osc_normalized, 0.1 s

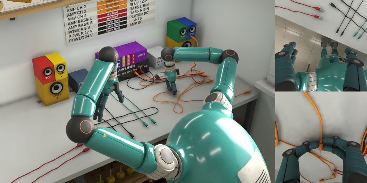R 427 -413 1, -11 -12 -99, 75 -66 0, 7, tips 0 -13 130, 12 11 130, -12 11 131. L 372 167 258, 0 0 -100, 0 -100 0, 126, tips 0 75 145, 12 -74 147, -12 -74 147. Base. Camera -484 1176 1231, 48 -67 -56, -81 -59 2

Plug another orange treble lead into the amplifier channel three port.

[0.000, 0.000, 0.000, 0.000, 0.000, 0.000, 0.94, 0.000, 0.027, -0.010, 0.000, 0.015, -0.011, 0.000, -0.027, -0.011, 0.000, 0.000, 0.000, 0.000, 0.000, 0.000, -1.00, 0.000, 0.000, 0.000, 0.000, 0.000, 0.000, 0.000, 0.000, 0.000, 0.000, 0.000, 0.000]
